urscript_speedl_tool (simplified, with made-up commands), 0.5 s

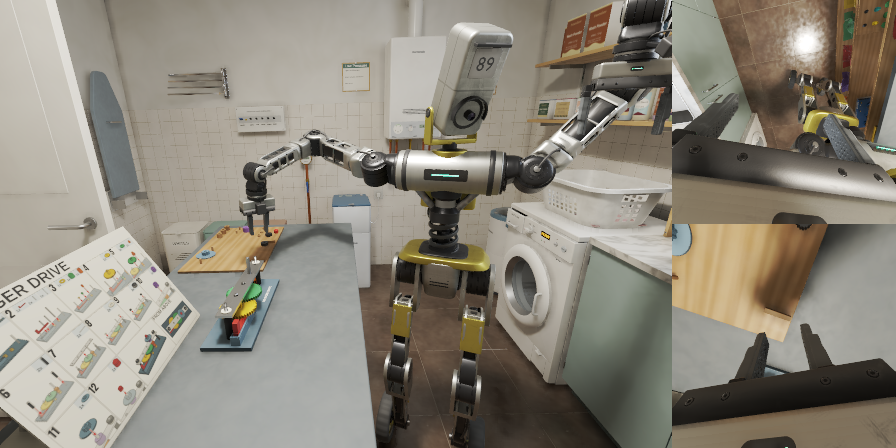R -283 373 1078, -8 99 12, 85 0 53, 42. L 562 42 675, 0 100 0, -92 0 40, 110. Base. Camera 507, -1 32 95, 100 3 0

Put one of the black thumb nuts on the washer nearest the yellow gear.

right: speedl(in_tool([0.200, 0.081, 0.067, -0.06, -0.19, 0.60]), a=5)
right: rq_move(158)
left: speedl(in_tool([0.000, 0.000, 0.000, 0.00, 0.00, 0.00]), a=5)
left: rq_move(0)
set_base([0.000, 0.000, 0.000])
